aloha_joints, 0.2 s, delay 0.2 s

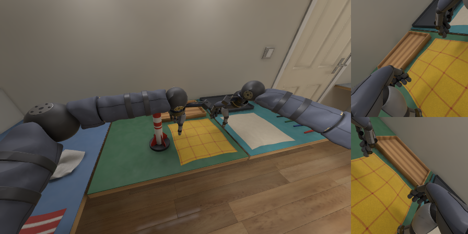R joints 99 57 -88 93 -96 63 -162, 616 -270 880, 1 1 -100, 94 35 2, 65, tips 14 7 125, 21 87 126, 4 87 125, -12 88 122, -28 90 109. L joints 102 9 -91 87 66 -79 72, 582 -69 880, 2 1 -100, -99 15 -2, 65, tips 15 -7 124, 21 -87 126, 4 -87 125, -12 -88 122, -28 -90 109. Torso joints 493. Base. Head -5 33. Camera 139 -8 1225, 84 -7 -54, -9 -100 0
[1.782, 0.164, -1.592, 1.523, 1.144, -1.376, 1.263, 0.68, 0.015, -0.007, 0.124, 0.021, -0.087, 0.126, 0.004, -0.087, 0.125, -0.012, -0.088, 0.122, -0.028, -0.090, 0.109, 1.721, 0.993, -1.536, 1.631, -1.674, 1.092, -2.821, 0.68, 0.014, 0.007, 0.125, 0.021, 0.087, 0.126, 0.004, 0.087, 0.125, -0.012, 0.088, 0.122, -0.028, 0.090, 0.109, 0.493, 0.000, 0.000, 0.000, -0.088, 0.575]

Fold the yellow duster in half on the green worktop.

[1.727, 0.169, -1.647, 1.546, 1.091, -1.321, 1.315, 0.68, 0.015, -0.006, 0.124, 0.021, -0.086, 0.126, 0.004, -0.087, 0.125, -0.012, -0.088, 0.122, -0.028, -0.090, 0.109, 1.648, 1.010, -1.560, 1.661, -1.732, 1.015, -2.806, 0.68, 0.015, 0.007, 0.125, 0.021, 0.088, 0.126, 0.004, 0.087, 0.125, -0.012, 0.088, 0.122, -0.028, 0.090, 0.109, 0.493, 0.000, 0.000, 0.000, -0.088, 0.572]
